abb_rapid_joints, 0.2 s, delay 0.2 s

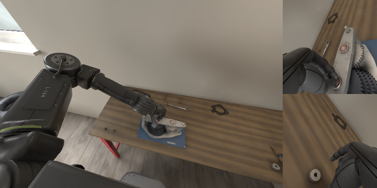R joints 100 98 -130 72 141 -45 -78, 353 -610 876, 0 0 -100, 91 41 0, 48, tips 13 -3 104, 13 80 105, 5 36 62, -8 34 55, -18 33 50. L joints 97 30 -115 125 45 -50 70, 416 -9 950, 0 0 -100, -71 70 0, 0, tips 12 -36 103, 19 -44 104, 5 -45 104, -8 -35 49, -18 -34 44. Torso joints 752. Base. Camera 128 16 1423, 67 16 -72, 23 -97 0
T_ROB_R: MoveAbsJ [100.2,97.7,-130.1,72.2,140.9,-44.5,-78.3], vmax, fine, tool0;
T_ROB_R: g_MoveTo 48.4;
T_ROB_R: Set_thumb [13.2,-2.6,104.2];
T_ROB_R: Set_index [12.7,80.3,105.0];
T_ROB_R: Set_middle [5.1,36.4,62.3];
T_ROB_R: Set_ring [-8.3,33.5,55.3];
T_ROB_R: Set_little [-18.2,32.7,50.1];
T_ROB_L: MoveAbsJ [97.5,29.8,-115.3,124.6,45.4,-49.5,70.2], vmax, fine, tool0;
T_ROB_L: g_MoveTo 0.0;
T_ROB_L: Set_thumb [12.1,-35.8,103.0];
T_ROB_L: Set_index [19.1,-43.6,104.1];
T_ROB_L: Set_middle [5.0,-45.1,104.4];
T_ROB_L: Set_ring [-8.2,-35.0,49.1];
T_ROB_L: Set_little [-18.3,-34.2,44.3];
Set_torso [751.9];
Set_base [0.0,0.0,0.0];

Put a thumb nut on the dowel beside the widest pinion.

T_ROB_R: MoveAbsJ [99.6,94.7,-135.3,70.9,148.4,-41.6,-83.5], vmax, fine, tool0;
T_ROB_R: g_MoveTo 24.9;
T_ROB_R: Set_thumb [12.5,11.4,104.4];
T_ROB_R: Set_index [12.7,66.9,105.2];
T_ROB_R: Set_middle [5.0,37.2,62.7];
T_ROB_R: Set_ring [-8.3,33.7,54.9];
T_ROB_R: Set_little [-18.1,32.7,50.1];
T_ROB_L: MoveAbsJ [102.3,39.7,-116.4,122.1,52.2,-48.4,66.3], vmax, fine, tool0;
T_ROB_L: g_MoveTo 7.0;
T_ROB_L: Set_thumb [12.1,-29.8,104.0];
T_ROB_L: Set_index [20.1,-49.6,105.1];
T_ROB_L: Set_middle [5.0,-49.1,105.4];
T_ROB_L: Set_ring [-8.2,-34.0,54.1];
T_ROB_L: Set_little [-17.4,-32.8,49.6];
Set_torso [754.5];
